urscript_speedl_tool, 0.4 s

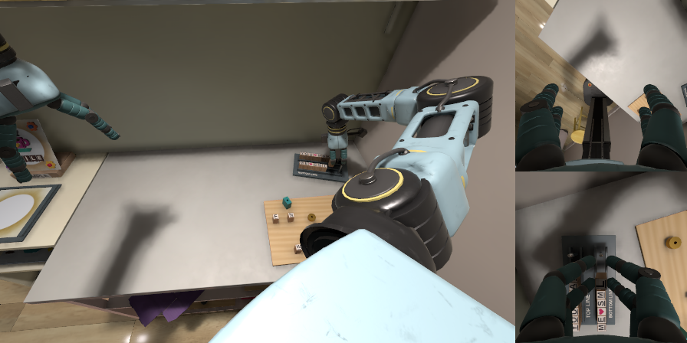R 308 558 545, 29 96 -5, -18 0 -98, 13, tips 19 -15 131, 19 14 131, -19 15 131, -19 -15 131. L -320 232 254, 0 100 0, 68 0 74, 112, tips 19 66 131, 19 -66 131, -19 -66 131, -19 66 131. Base. Camera 1457, 0 76 65, 100 0 0

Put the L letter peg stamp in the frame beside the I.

speedl(in_tool([-0.025, -0.003, 0.053, 0.00, 0.00, 0.00]), a=5) # right
rq_move(224) # right
set_thumb([0.000, 0.000, 0.000]) # right
set_index([0.000, 0.000, 0.000]) # right
set_middle([0.000, 0.000, 0.000]) # right
set_ring([0.000, 0.000, 0.000]) # right
speedl(in_tool([0.000, 0.000, 0.000, 0.00, 0.00, 0.00]), a=5) # left
rq_move(0) # left
set_thumb([0.000, 0.000, 0.000]) # left
set_index([0.000, 0.000, 0.000]) # left
set_middle([0.000, 0.000, 0.000]) # left
set_ring([0.000, 0.000, 0.000]) # left
set_base([0.000, 0.000, 0.000])
